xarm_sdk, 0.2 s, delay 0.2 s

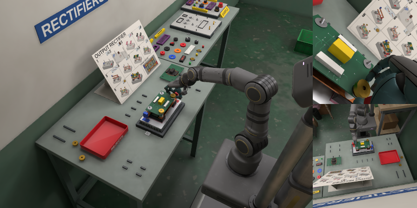R 472 -118 103, -1 -1 -100, 99 -15 -1, 20, tips 14 17 90, 14 63 91, 5 36 62. Base. Camera 65 777 1032, 35 -62 -71, -87 -49 0
arm.set_servo_cartesian([471.7, -117.8, 103.4, -179.4, 0.5, 81.6])
arm.set_gripper_position(213)
arm.move_thumb(13.8, 16.7, 90.1)
arm.move_index(14.0, 62.6, 91.0)
arm.move_middle(5.4, 36.5, 62.3)
base.move(0.0, 0.0, 0.0)

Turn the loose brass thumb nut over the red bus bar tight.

arm.set_servo_cartesian([474.4, -115.8, 104.6, -179.7, 0.3, 131.5])
arm.set_gripper_position(212)
arm.move_thumb(14.0, 16.9, 90.1)
arm.move_index(13.7, 62.4, 91.0)
arm.move_middle(5.4, 36.9, 61.8)
base.move(-0.2, 0.0, 0.0)
